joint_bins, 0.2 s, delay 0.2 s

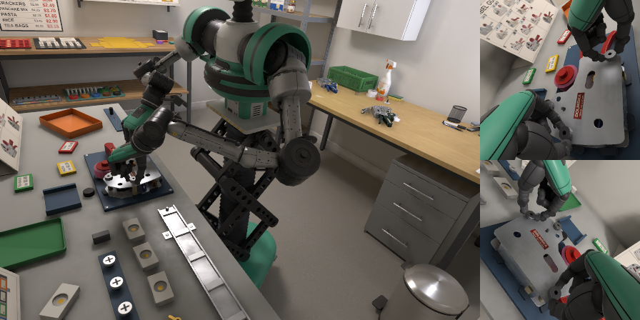R joints 48 34 -71 128 22 -87 60, 371 -1 55, 0 -1 -100, 94 33 -1, 6, tips 15 32 123, 16 62 124, 6 44 72, -10 40 63, -21 39 57. L joints 26 49 -31 116 63 -68 -13, 440 148 55, 0 1 -100, -59 80 1, 6, tips 14 -31 124, 15 -61 125, 7 -44 72, -10 -40 64, -21 -39 58. Torso joints 304. Base. Camera 598 837 537, -52 -69 -51, -83 55 10

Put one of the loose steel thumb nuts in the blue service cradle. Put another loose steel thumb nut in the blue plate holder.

132 136 129 127 145 148 99 0 128 129 128 127 127 128 128 128 126 128 128 126 128 128 127 122 127 129 138 102 125 167 0 128 131 129 128 125 129 128 128 127 128 128 127 128 127 127 128 128 128 128
